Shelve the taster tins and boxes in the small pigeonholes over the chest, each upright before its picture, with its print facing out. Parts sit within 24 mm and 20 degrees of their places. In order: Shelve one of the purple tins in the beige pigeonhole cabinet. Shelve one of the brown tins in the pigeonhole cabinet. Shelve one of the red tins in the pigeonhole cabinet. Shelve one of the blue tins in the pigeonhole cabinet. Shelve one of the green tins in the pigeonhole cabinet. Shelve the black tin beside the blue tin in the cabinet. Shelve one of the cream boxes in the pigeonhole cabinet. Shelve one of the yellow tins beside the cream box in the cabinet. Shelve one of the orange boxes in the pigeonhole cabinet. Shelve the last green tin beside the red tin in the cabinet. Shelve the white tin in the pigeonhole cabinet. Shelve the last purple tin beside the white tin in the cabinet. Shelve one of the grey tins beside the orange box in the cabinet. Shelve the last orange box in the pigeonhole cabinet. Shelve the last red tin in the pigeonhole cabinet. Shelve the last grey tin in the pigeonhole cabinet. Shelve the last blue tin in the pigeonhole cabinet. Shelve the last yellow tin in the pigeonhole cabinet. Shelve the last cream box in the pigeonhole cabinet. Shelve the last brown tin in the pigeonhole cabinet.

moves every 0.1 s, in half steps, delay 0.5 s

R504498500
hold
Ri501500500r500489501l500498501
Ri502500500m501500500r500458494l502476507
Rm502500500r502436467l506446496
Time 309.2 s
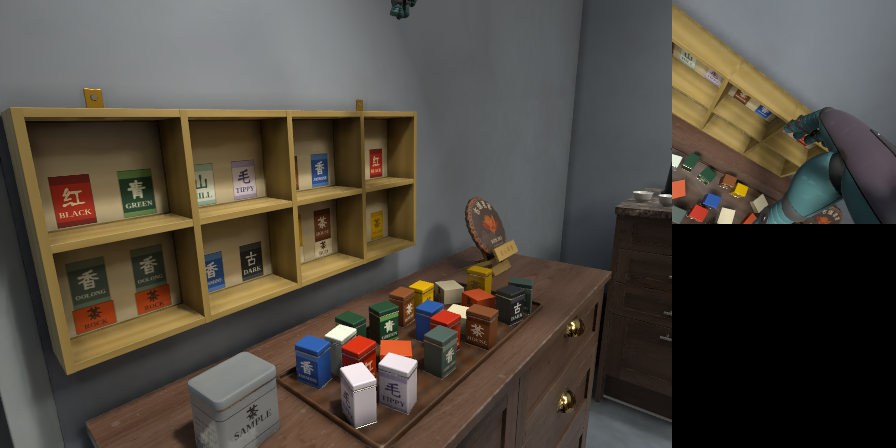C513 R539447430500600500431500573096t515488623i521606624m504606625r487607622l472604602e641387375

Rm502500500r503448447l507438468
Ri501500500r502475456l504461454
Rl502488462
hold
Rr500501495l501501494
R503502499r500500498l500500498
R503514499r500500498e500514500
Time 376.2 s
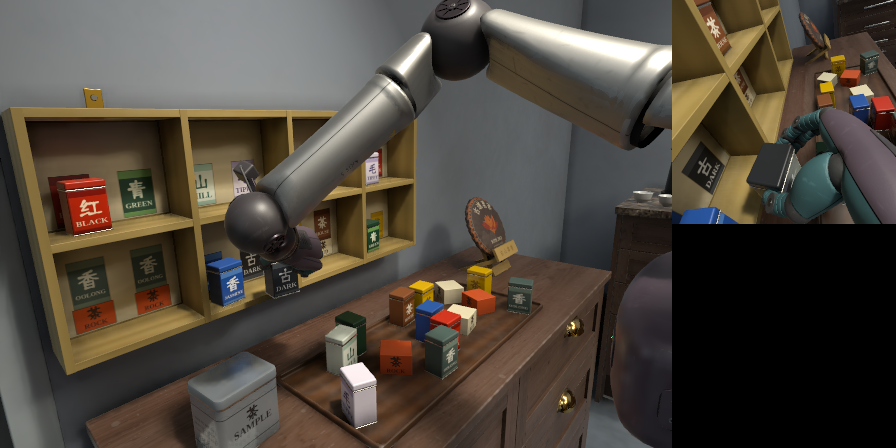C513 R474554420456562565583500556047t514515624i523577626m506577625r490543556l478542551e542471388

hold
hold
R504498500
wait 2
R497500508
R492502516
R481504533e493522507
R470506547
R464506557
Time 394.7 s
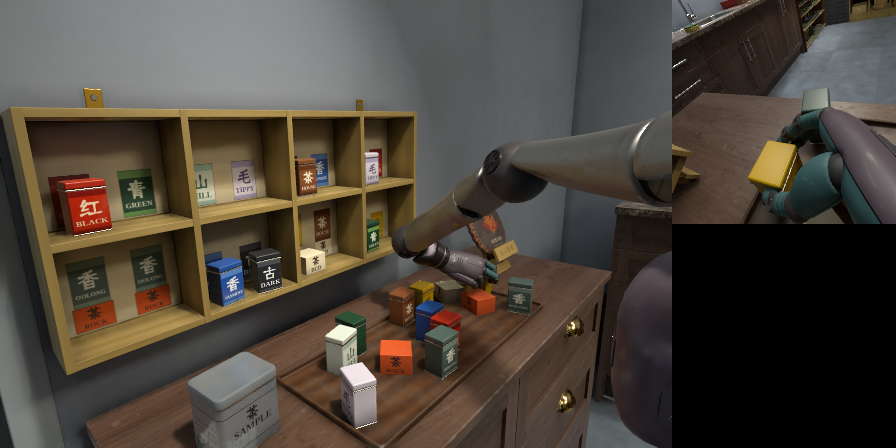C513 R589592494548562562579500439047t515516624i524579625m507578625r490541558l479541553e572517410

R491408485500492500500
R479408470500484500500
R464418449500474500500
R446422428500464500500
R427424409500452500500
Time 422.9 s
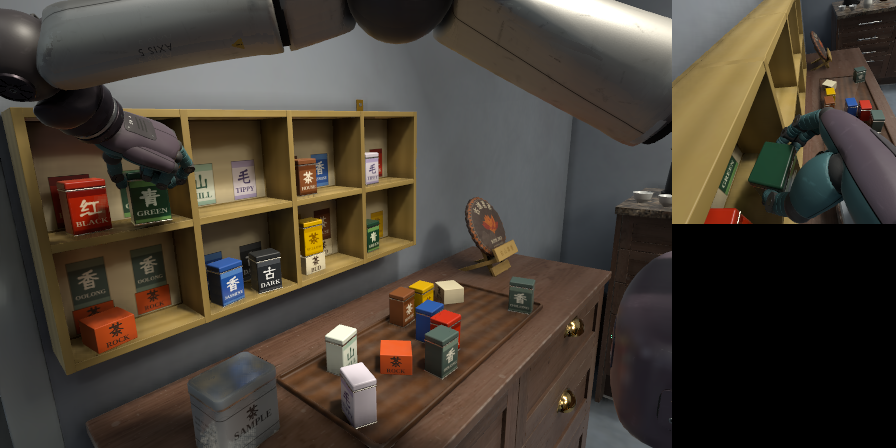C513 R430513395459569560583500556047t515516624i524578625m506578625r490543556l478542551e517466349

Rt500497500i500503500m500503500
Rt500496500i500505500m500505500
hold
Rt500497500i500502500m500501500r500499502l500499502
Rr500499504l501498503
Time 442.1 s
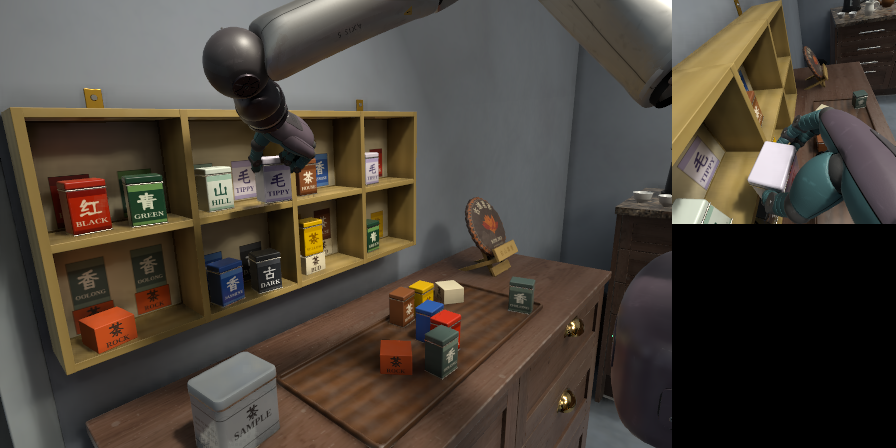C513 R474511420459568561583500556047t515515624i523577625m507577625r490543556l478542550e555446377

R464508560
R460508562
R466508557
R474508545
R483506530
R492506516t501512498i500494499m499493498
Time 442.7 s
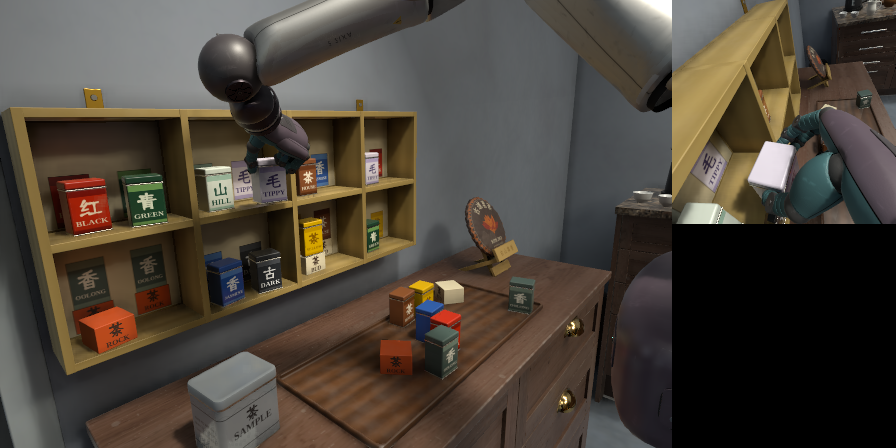C513 R470512425459568561583500556047t515515624i523577625m507577625r490543556l478542550e553449378

R498508506t500504500i500498500m500498500
R502508501t500499500i500501500m500501500
R503506499t500497500i500504500m500504500
Rt500496500i500505500m500505500
hold
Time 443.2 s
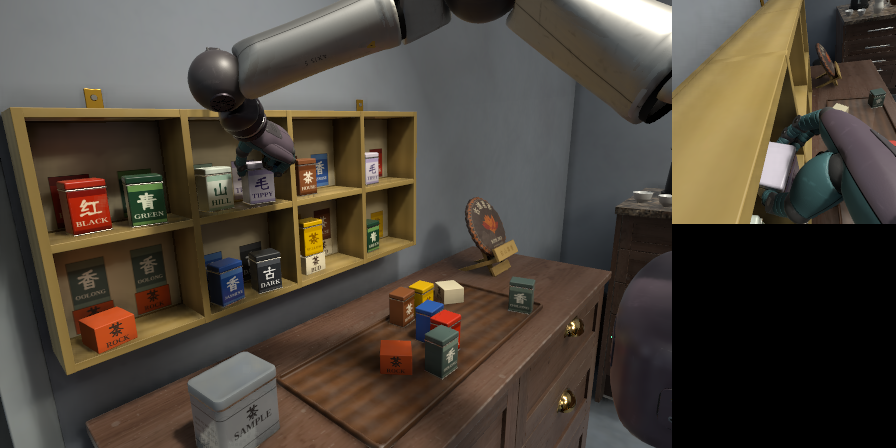C513 R464514435459568561583500556047t515515624i523577625m507577625r490543556l478542550e547455381

Ri500502500r500498502l500499502
Rr500499504l500499503
Rr500498507l501498506
R508498495l501499503
R514498485r500499503
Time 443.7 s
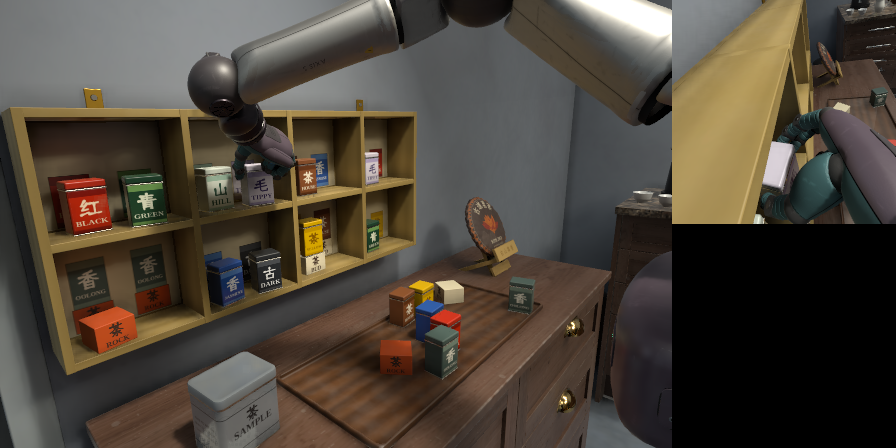C513 R463515436459568561583500556055t515511624i524582625m506582626r490543556l478542550e546456381

R526494467r500500502l500500502
R543490444t500501500r500500502
R558490430
R573498430r500500502l500500502e549456491
R590514436502498501500t500497500i500503500m500504500
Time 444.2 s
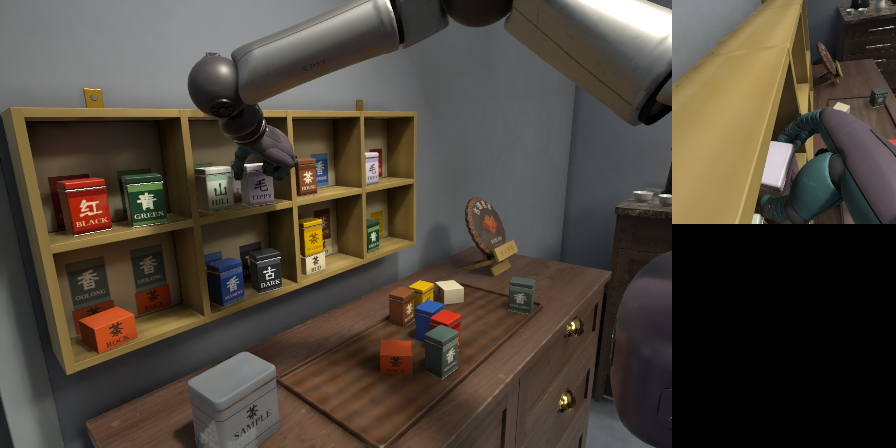C513 R464515435459568561583500556058t515510624i524583625m506583626r490541562l479540556e547456381

R609534448503498502500
R628552455505496503500i500503500
R645570457506496506500r500499501l501499501
R657582458506494506500e569470496
R662592458506494506500e557482503
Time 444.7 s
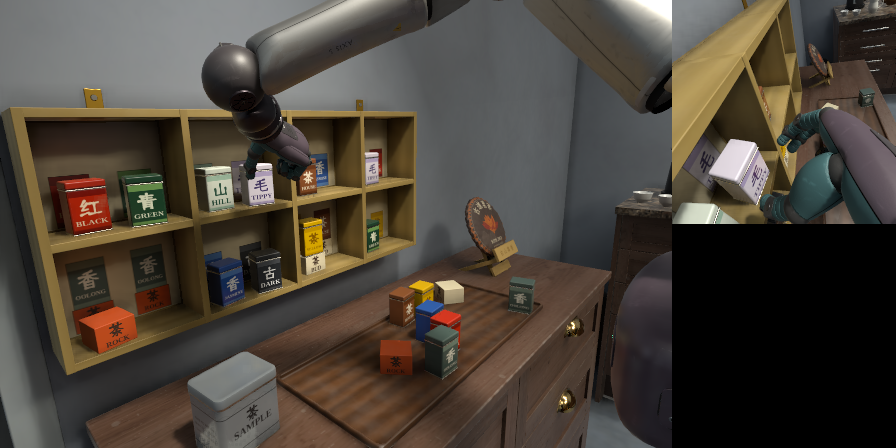C513 R473515424459568561583500556057t515511624i524583625m506583626r490541565l478540558e552449379

R659600461507492504500e544498513
R657606465507494504500e525514528
R652614469507494504500e509538546
R648618473506494506500e494562565
R642624478506494506500e484592582
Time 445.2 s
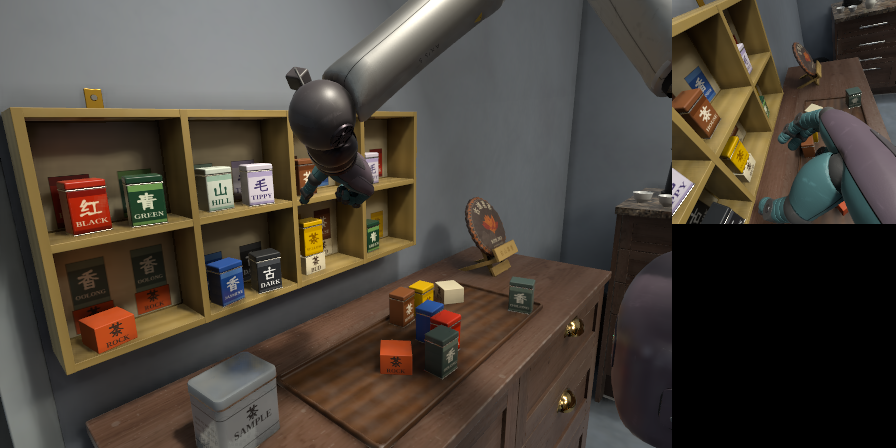C513 R495524416455564562581500559064t515508624i524586625m506587626r490540566l479539560e566441378

R633624480506492506500e477618592
R619620483506494506500
R600608488504494505500
R574598495
R546594503503498502500
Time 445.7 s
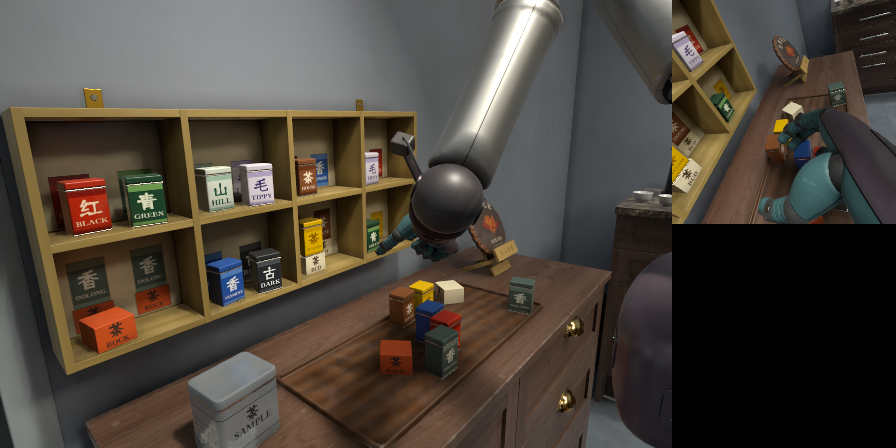C513 R528548410449559563578500563064t515508624i524586625m506587626r490540566l479539560e571445384

R521586508502498501500
R505568510
R500544507
R500522504
hold
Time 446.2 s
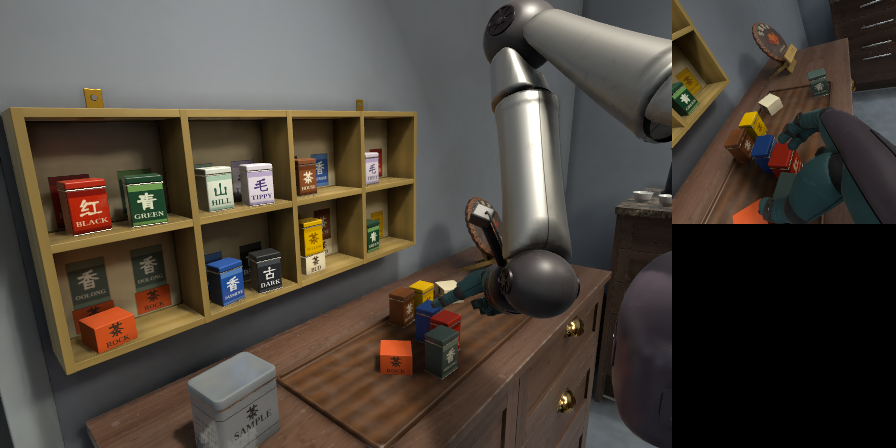C513 R548570408445555563575500566064t515508624i524586625m506587626r490540566l479539560e567469400

hold
R501500498
hold
R501500498
R498506503
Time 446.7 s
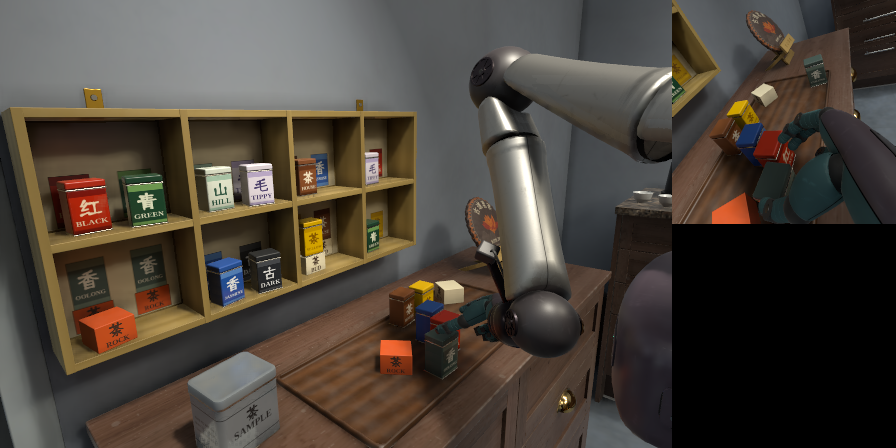C513 R550581409444554563575500566064t515508624i524586625m506587626r490540566l479539560e564483405

R494512506
R490524512
R488536516
R489542514
R491544511t500506500i500494500m500494500
R494538506t500501500i500499500m500498500
R498532503t500506500i500497500m500497499r500500499l500500499
Ri500495500m500495500l500501500
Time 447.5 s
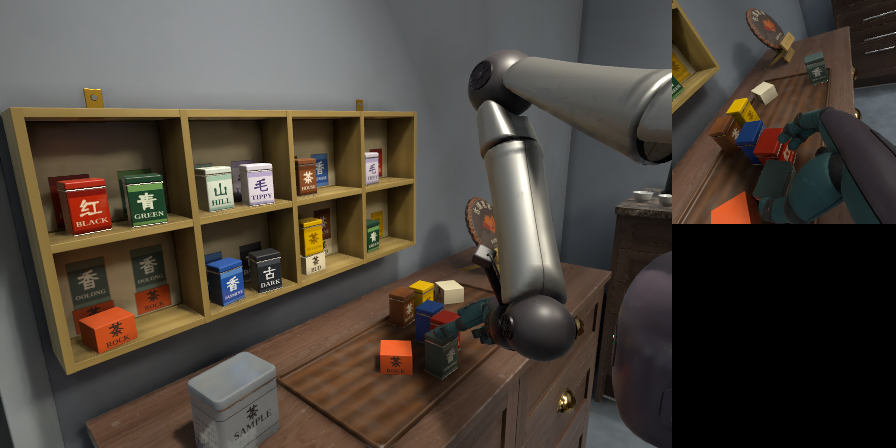C513 R549583410444555563575500566064t515508624i524586625m506587626r490540566l479539560e563485405

Rt500504500i500495500m500495500l500501500
Rt500504500i500495500m500495500l500500501
Rt500504500i500495500m500495500
Ri500498500m500498500l500499500
Rt500510499i499496500m500496499r500501498l500500497
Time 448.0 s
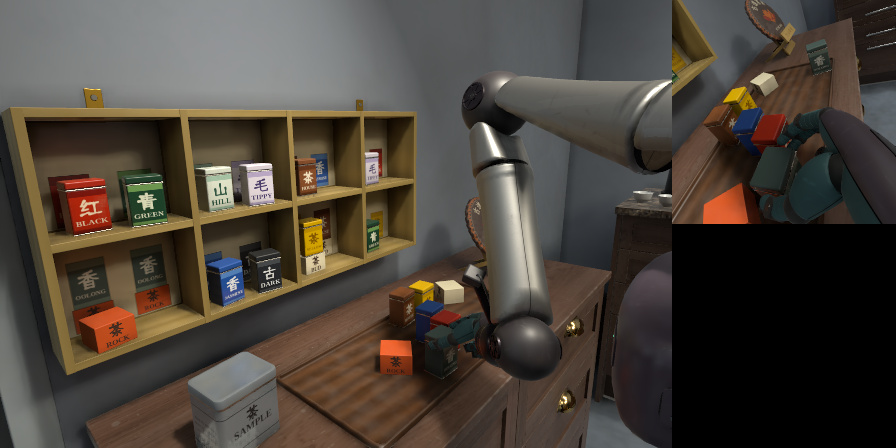C513 R547591413444555563575500566058t515510624i524583625m506583625r490540566l479539560e561492406

Rt501517497i499494499m500494498r500500497l501500497
R501500498r500500497
Rt501517497i500491499m500491498r500500497l501501497
Rr500500497
Ri499490499r500500497
R500500500r500500497l500500498
